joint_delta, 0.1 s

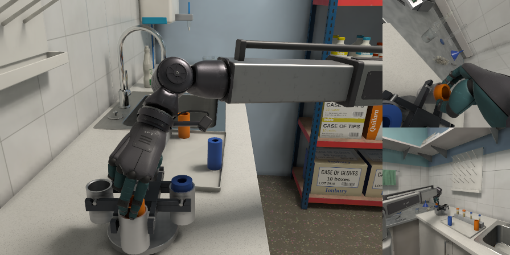R joints -18 94 248 28 -64 -75, 803 332 132, 31 -4 -95, 14 99 0, 34, tips 16 22 122, 24 71 123, 6 71 123, -8 29 64, -17 31 56. Torso joints 680. Base. Camera 691 819 465, 2 -93 -37, -100 -2 0

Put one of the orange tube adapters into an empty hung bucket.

R500499500499500500486t499505499i499497500m500497499r500499499l500500500 B500500500
